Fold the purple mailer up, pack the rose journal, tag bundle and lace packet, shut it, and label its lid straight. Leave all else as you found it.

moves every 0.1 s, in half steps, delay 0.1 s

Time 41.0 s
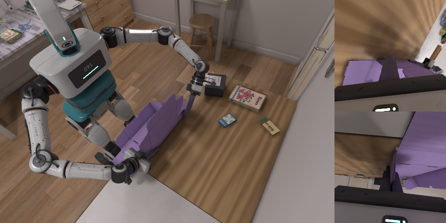C554 R463733365547557568420495559003e359678327 L503727408465571439508437423000e480666508

L467500527495500487500
L463498521495500485500
L462498512493500485500
L460498504493500485500
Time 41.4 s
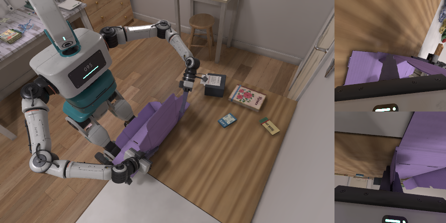C554 R463733365546557568419495559003e359678328 L495726414473572436501434425000e477665521

L459500498495502485500
L457500486495502483500
L454500474494500481500
L457500459494500479500e505488493
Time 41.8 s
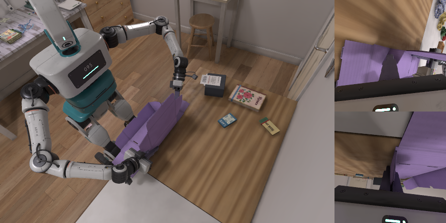C554 R463733365546557568419495558003e359678328 L486726413483571432492430429000e474663529

L466500450493500477500e511488475
L479502445493500475500e514494469
L492502447493500475500e515500460
L507502444493502475500
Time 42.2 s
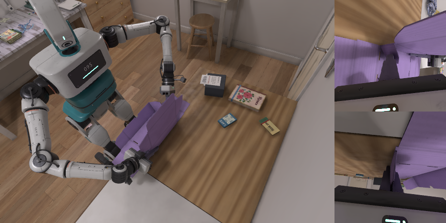C554 R463733365546557568419495559003e359678327 L479726402497569428478429433000e477661522

L518502446493502475500
L515502464495500483500
hold
hold
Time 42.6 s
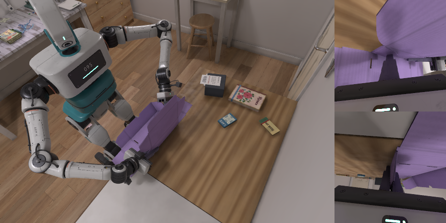C554 R463733364548557567421494561003e358678327 L481726393507566425467431436000e479664516

hold
L502488532504504509500
L498476562508508519500
L497474556508506519500
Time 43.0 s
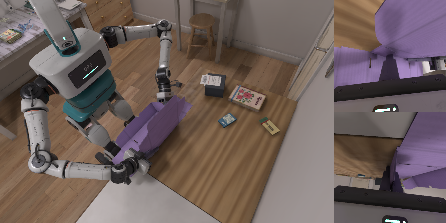C554 R463733365547557567420495560003e358678327 L480724397502567426469430435000e477660522

L494482534507506513500
L495478517508506509500
L494470511509506506500
L493466516514508508500
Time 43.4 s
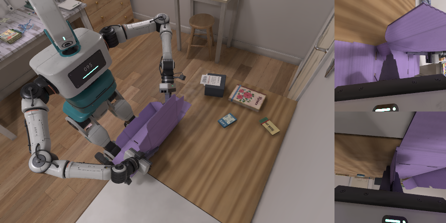C554 R463733365547557567420495560003e358678327 L479719404493571430472431433000e477657525

L495470527514510508500
L504486550513510506500
L512506573513510506500
L517516586513510506500
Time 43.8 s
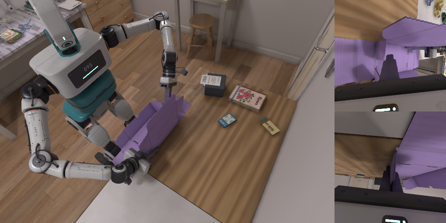C554 R463733365547557567420495560003e358678327 L479714411486577437471436429000e476655527

L518520594513510506500e477498547
L519520598513510506500
L519522598513510506500
L519522598515510505500
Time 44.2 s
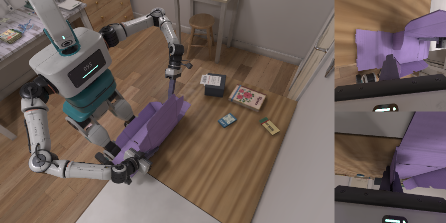C554 R463733365547557568420495560003e359678328 L483717431478582446468442425000e470655537

L519520596515512505500
L516524582513510504500
L513532565511506504500
L508542543507504503500
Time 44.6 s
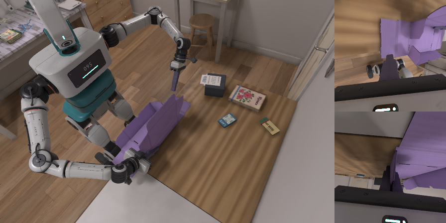C554 R463733365547557568420495560003e359678328 L487722452472585456463448423000e466656544

L506552521
L504572507502502500500
L500584502
L502556500
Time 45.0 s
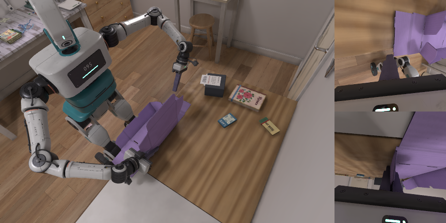C554 R463733365547557568420495560003e359678328 L488734458469586460462450422000e465658544

L502518500
hold
hold
hold
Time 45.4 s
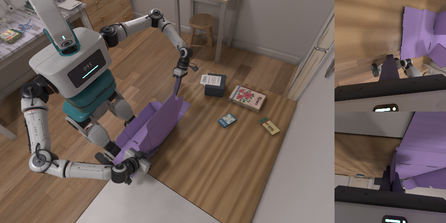C554 R463733365547557568420495560003e359678328 L488741458470586460462450422000e466660543

L488512478500498500500e508498490
L476516460500496502514e513498483
L479486467501492504500
L491452485502486508532
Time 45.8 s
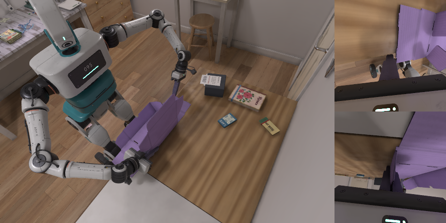C554 R463733365547557568420495560003e359678327 L484741453470586459465450420000e468659541

L500444492501480514500
L506452491498474519540
L507458484496470519531
L506466489496470521525
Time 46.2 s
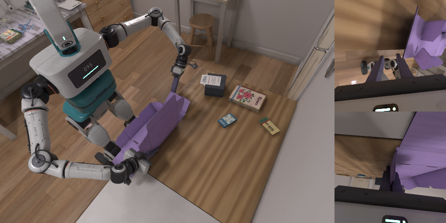C554 R463733364548557567421495561003e358678327 L485731452468583454483447417048e466658543

L494472491494470524500
L482480491494470524510
L476484490496472521500
L475486487494474522500
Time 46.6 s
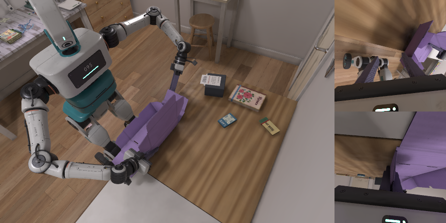C554 R463733364547557567420495560003e358678327 L482726450466576444511444418073e464658547

L469492476492474522500
L461498465490474522500
L450498463490476520500
L444494464490478520500
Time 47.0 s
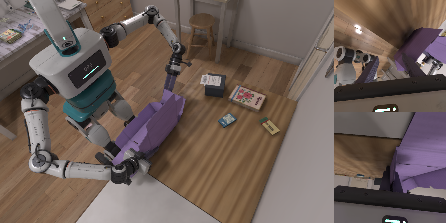C554 R463733364547557568420495559003e358678327 L475724444467566433537443426074e460658551

L445488460491484516500
L450484453492490510500
L455484448495496505500
L459486445
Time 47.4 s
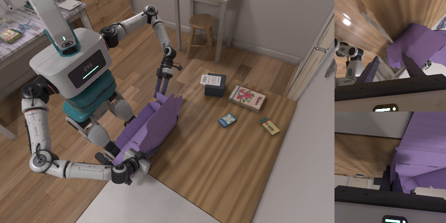C554 R463733365546557568419495559003e359678328 L462721433469558425551443435074e459659552

L465492448e532496467
L476496452500500500500e530496466
L500494459502500500500
L524492465506500497500
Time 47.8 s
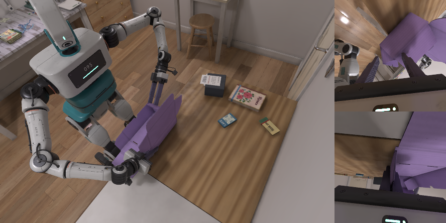C554 R462733364546557569419495558003e359679328 L457719425469558425552444435073e464658547

L531496470511502494500
L528500474519502492500
L517504482527502491500
L510508488532502488500
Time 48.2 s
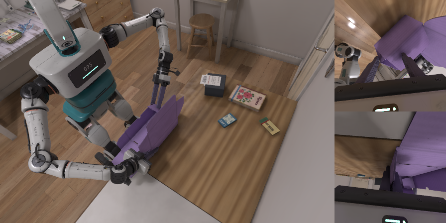C554 R463733364548557567421495561003e358678327 L462718420471567432548449429074e469657539

L504510491534502487500
L503510493536504487500e531460429
L503512495537504489500e528458423
L504518497537506491500e523462422
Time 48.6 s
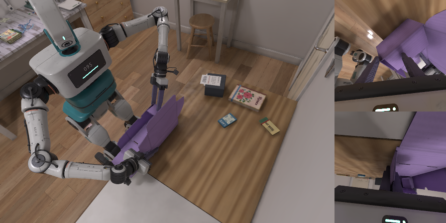C554 R463733364548557567421495561003e358678327 L462718418479586454542466416073e477647523

L504522497537506491500
L502520498537508491495
L498520502528518488500
L495520505516528489488
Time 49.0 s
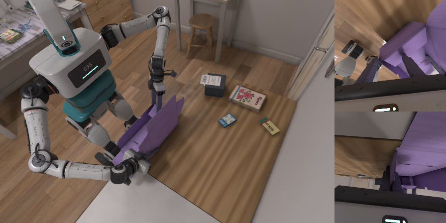C554 R463733364547557567420495560003e358678327 L462720418486596476533482407069e479640507

L494516511512532489500
L493516516512534489492
L494516513511536492500
L498518511511536492493
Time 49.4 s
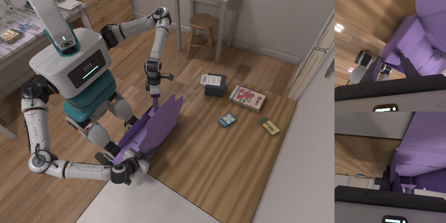C554 R463733364547557567420496560003e358678327 L461720418490598483511484402058e480639503

L500520508511538492500
L503522506513538493492
L503522504513536493500e499496465
L505524503511538494492
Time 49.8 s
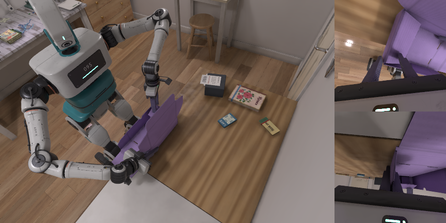C554 R463733364547557567420496560003e358678327 L462720419494599489483488402051e480638499

L506530501511538494500
L506536499513536495493
L508544498516536497500
L511552496514534497497
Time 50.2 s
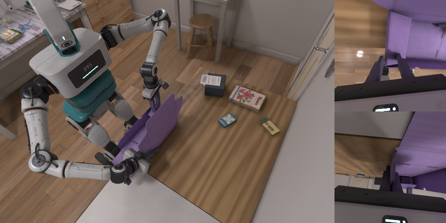C554 R463733364548557567420496560003e358679327 L463720418500600495454495411039e479637492

L520568490512528498500
L528582486510520500480
R504506497500500502500 L506504497500500500500
L503502495498498500503
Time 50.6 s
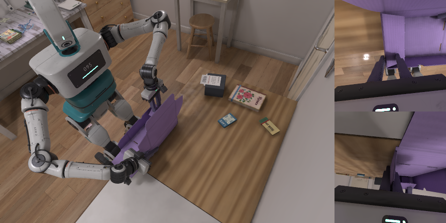C554 R463733364548557567420497560003e358679327 L464721418500600497446498416033e479637491

hold
hold
R501506506500502500500
hold
hold
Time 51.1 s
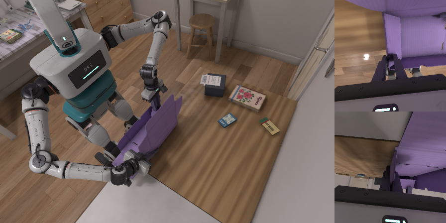C554 R463733363547557567420496559003e358679327 L464721418500600497446498416021e479637491

hold
L501502494
hold
L502502500500500500500
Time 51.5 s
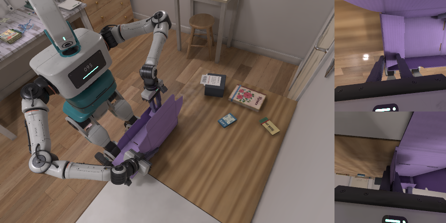C554 R463733363547557567420496560003e358678327 L464720417500600496447497415038e479637491

R502508502 L500502500500498500512
R502514502 L493502505499482504500
R500518502 L486500511500466508506
R500520502 L486500513498458511500
